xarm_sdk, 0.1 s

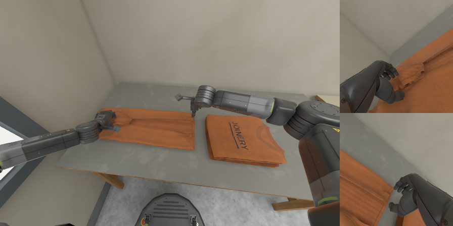R 553 -112 107, 0 0 -100, 100 -7 0, 39, tips 15 20 124, 21 74 125, 4 74 125, -13 73 121, -27 76 109. L 509 358 52, 37 11 -92, -92 -9 -38, 48, tips 15 -15 125, 21 -78 126, 4 -79 125, -13 -79 121, -28 -81 109. Base. Head 2 44. Camera 96 4 578, 69 2 -73, 4 -100 0
right.set_servo_cartesian([553.3, -112.2, 106.8, -179.8, 0.0, 85.8])
right.set_gripper_position(342)
right.move_thumb(15.0, 20.0, 124.2)
right.move_index(21.1, 73.6, 125.2)
right.move_middle(4.1, 73.6, 125.1)
right.move_ring(-12.5, 73.4, 121.5)
right.move_little(-27.3, 75.9, 109.1)
left.set_servo_cartesian([508.8, 358.0, 52.0, -157.9, 3.8, -82.6])
left.set_gripper_position(425)
left.move_thumb(14.9, -15.4, 124.7)
left.move_index(20.8, -78.3, 125.7)
left.move_middle(3.5, -78.7, 125.3)
left.move_ring(-12.7, -79.0, 121.3)
left.move_little(-27.8, -80.8, 109.1)
base.move(0.0, 0.0, 0.0)
head.move(2.0, 44.0)

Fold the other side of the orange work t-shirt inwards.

right.set_servo_cartesian([553.7, -112.4, 106.8, -179.8, 0.0, 85.8])
right.set_gripper_position(341)
right.move_thumb(14.8, 19.6, 124.0)
right.move_index(21.0, 73.7, 125.2)
right.move_middle(4.0, 73.4, 125.4)
right.move_ring(-12.5, 73.4, 121.4)
right.move_little(-27.1, 75.5, 108.9)
left.set_servo_cartesian([508.8, 357.9, 47.4, -157.9, 3.8, -82.7])
left.set_gripper_position(426)
left.move_thumb(15.0, -15.0, 124.3)
left.move_index(21.2, -78.6, 125.7)
left.move_middle(2.9, -79.0, 125.9)
left.move_ring(-12.8, -79.2, 121.4)
left.move_little(-27.9, -80.4, 109.3)
base.move(0.1, 0.0, 0.0)
head.move(1.8, 44.0)
